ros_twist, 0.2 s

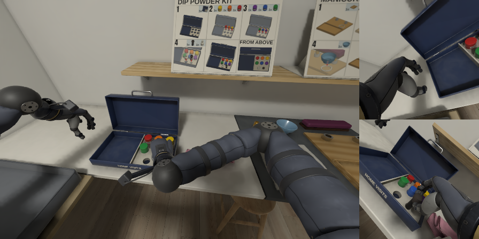R 470 60 76, 40 8 -91, 90 17 41, 24, tips 15 27 124, 23 66 125, 6 66 125, -10 43 56, -22 42 51. L 550 349 152, 0 0 -100, -100 8 0, 41, tips 15 -19 125, 24 -75 126, 7 -75 126, -10 -40 66, -22 -39 60. Base. Head -4 36. Camera 137 -6 496, 80 -6 -59, -7 -100 0

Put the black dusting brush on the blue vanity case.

right_twist: {linear: {x: 0.001, y: 0.001, z: -0.028}, angular: {x: 0.00, y: 0.00, z: 0.00}}
right_gripper: {position: 0.009}
right_thumb: {thumb_x: 0.000, thumb_y: 0.000, thumb_z: 0.000}
right_index: {index_x: 0.000, index_y: 0.000, index_z: 0.000}
right_middle: {middle_x: 0.000, middle_y: 0.000, middle_z: 0.000}
right_ring: {ring_x: 0.000, ring_y: 0.000, ring_z: 0.000}
right_little: {little_x: 0.000, little_y: 0.000, little_z: 0.000}
left_twist: {linear: {x: 0.000, y: 0.000, z: 0.000}, angular: {x: 0.00, y: 0.00, z: 0.00}}
left_gripper: {position: 0.041}
left_thumb: {thumb_x: 0.000, thumb_y: 0.000, thumb_z: 0.000}
left_index: {index_x: 0.000, index_y: 0.000, index_z: 0.000}
left_middle: {middle_x: 0.000, middle_y: 0.000, middle_z: 0.000}
left_ring: {ring_x: 0.000, ring_y: 0.000, ring_z: 0.000}
left_little: {little_x: 0.000, little_y: 0.000, little_z: 0.000}
cmd_vel: {linear: {x: 0.000, y: 0.000}, angular: {z: 0.00}}
head: {pan: 0.00, tilt: 0.00}
